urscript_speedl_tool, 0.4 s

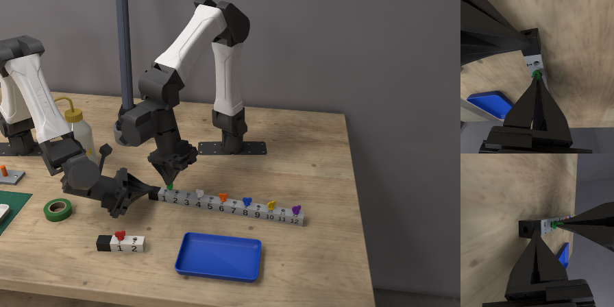R -191 678 832, 87 45 20, 44 -89 9, 0. L -143 655 831, 21 96 -16, 60 1 80, 2. Camera 710, 1 57 82, 100 -1 0

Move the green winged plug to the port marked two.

speedl(in_tool([0.000, 0.000, 0.000, 0.00, 0.00, 0.00]), a=5) # right
rq_move(255) # right
speedl(in_tool([-0.037, 0.020, 0.021, -0.01, 0.00, -0.01]), a=5) # left
rq_move(255) # left
